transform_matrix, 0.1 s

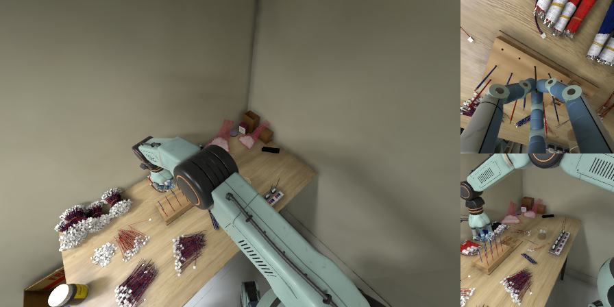R 455 471 114, 0 -2 -100, 62 -79 2, 0, tips 0 -9 146, 5 3 146, -6 3 146. Base. Camera 49 206 796, 65 -3 -76, -5 -100 0
matrix: 0.786 0.619 0.004 0.455 0.618 -0.785 -0.024 0.471 -0.012 0.022 -1.000 0.114; gripper: 0.000; thumb: 0.000 -0.009 0.146; index: 0.005 0.003 0.146; middle: -0.006 0.003 0.146
base: 0.000 0.000 0.000

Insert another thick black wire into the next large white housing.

thumb: 0.000 -0.003 0.144; index: -0.002 -0.001 0.140; middle: 0.002 0.000 0.141
